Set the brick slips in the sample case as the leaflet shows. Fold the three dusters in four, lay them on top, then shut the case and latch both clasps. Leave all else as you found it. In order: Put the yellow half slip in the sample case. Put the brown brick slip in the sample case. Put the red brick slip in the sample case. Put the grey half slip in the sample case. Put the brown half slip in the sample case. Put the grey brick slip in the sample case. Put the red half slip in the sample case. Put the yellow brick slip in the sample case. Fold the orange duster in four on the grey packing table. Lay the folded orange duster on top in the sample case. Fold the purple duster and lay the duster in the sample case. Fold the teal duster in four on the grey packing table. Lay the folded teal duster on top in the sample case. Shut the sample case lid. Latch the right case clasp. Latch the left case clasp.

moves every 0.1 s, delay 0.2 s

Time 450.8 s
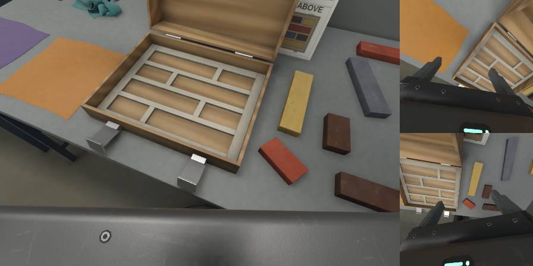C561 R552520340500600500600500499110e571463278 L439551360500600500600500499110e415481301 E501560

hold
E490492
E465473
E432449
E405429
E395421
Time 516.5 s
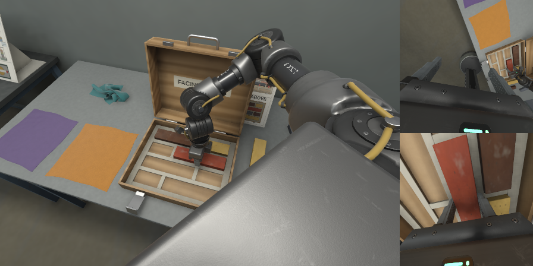C555 R498671338500600500527500596050e544572365 L372553294500600500579500561110e389484232 E463554

R500502500
R500503500
R500499500500500500500
hold
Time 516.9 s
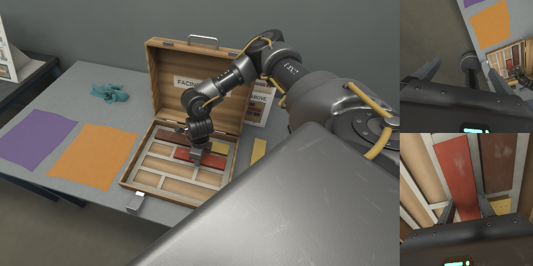C555 R498671338500600500527500596050e544573365 L372553294500600500579500561110e389484232 E463554

hold
hold
hold
hold
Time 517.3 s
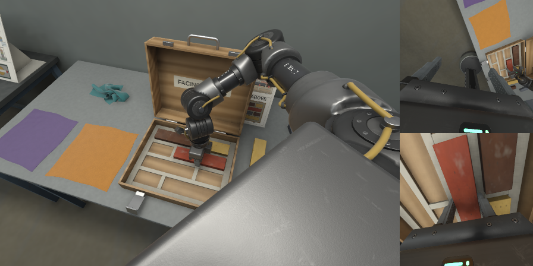C555 R498671338500600500527500596050e544573365 L372553294500600500579500561110e389484232 E463554

R500500500500500500510
R500500500500500500506
hold
hold
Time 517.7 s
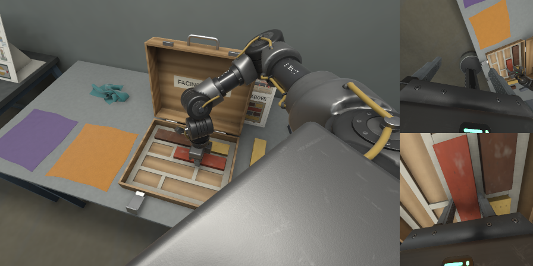C555 R498671338500600500527500596055e544573365 L372553294500600500579500561110e389484232 E463554

hold
hold
R500493500
R500486500
R500477500
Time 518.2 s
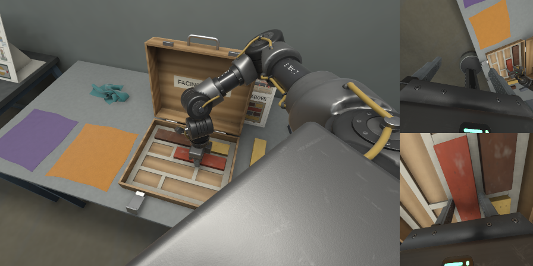C555 R498671338500600500527500596056e544573365 L372553294500600500579500561110e389484232 E463554

R500471499500500500503
R495462498e493472504
R490457496500500500507e484461504
R483455493e477456503
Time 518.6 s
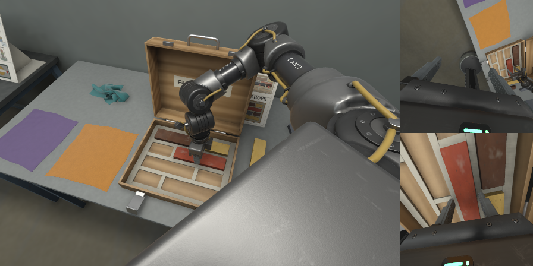C555 R498665338500600500527500596056e545568366 L372553294500600500579500561110e389484232 E463554

R479458491500500499505e470453499 Le499500500
R477465490e469460497
R477471490499500499503
R479477491499500500500
